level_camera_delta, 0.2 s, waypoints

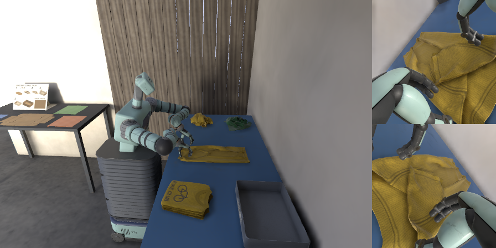R -24 811 1240, 0 100 1, 99 0 17, 42, tips 13 12 104, 18 67 105, 3 67 106. L -10 797 1381, 0 100 0, -97 0 26, 42, tips 13 -12 104, 17 -66 105, 3 -67 106. Base. Camera 848, -1 42 91, 100 2 0

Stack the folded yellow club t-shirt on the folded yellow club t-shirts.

R504486498499508500501t500500500i499501500m500500500 L500500500500500500501t500500500i500500500m499499500 B500500500
